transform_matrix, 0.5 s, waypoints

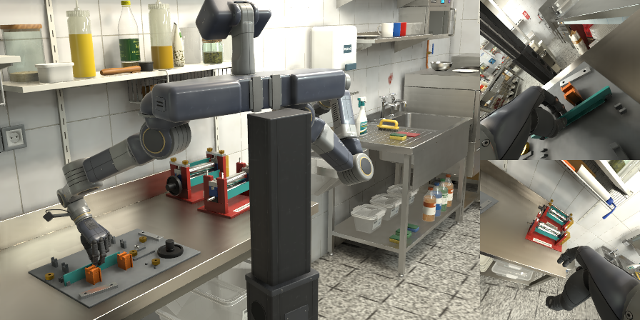R 282 -462 362, 0 0 -100, 100 1 0, 70, tips 15 4 124, 24 89 126, 6 89 125, -10 41 65, -22 39 59. L 444 311 43, -9 -3 -100, 96 25 -9, 0, tips 16 -40 123, 24 -54 125, 7 -54 125, -10 -40 63, -21 -39 57. Base. Camera -1057 761 768, 80 -54 -26, -57 -82 -3
right matrix: -0.005 1.000 0.001 0.282 1.000 0.005 0.002 -0.462 0.002 0.001 -1.000 0.362; gripper: 0.070; thumb: 0.015 0.004 0.124; index: 0.024 0.089 0.126; middle: 0.006 0.089 0.125; ring: -0.010 0.041 0.065; little: -0.022 0.039 0.059
left matrix: -0.254 0.963 -0.091 0.444 0.967 0.253 -0.027 0.311 -0.003 -0.095 -0.996 0.043; gripper: 0.000; thumb: 0.016 -0.040 0.123; index: 0.024 -0.054 0.125; middle: 0.007 -0.054 0.125; ring: -0.010 -0.040 0.063; little: -0.021 -0.039 0.057
base: 0.000 0.000 0.000

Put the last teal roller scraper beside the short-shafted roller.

right little: -0.021 0.039 0.059
left matrix: -0.255 0.963 -0.090 0.444 0.967 0.254 -0.026 0.311 -0.003 -0.093 -0.996 0.095; thumb: 0.021 -0.081 0.097; index: 0.018 -0.030 0.113; middle: 0.004 -0.031 0.111; ring: -0.010 -0.040 0.059; little: -0.021 -0.040 0.054
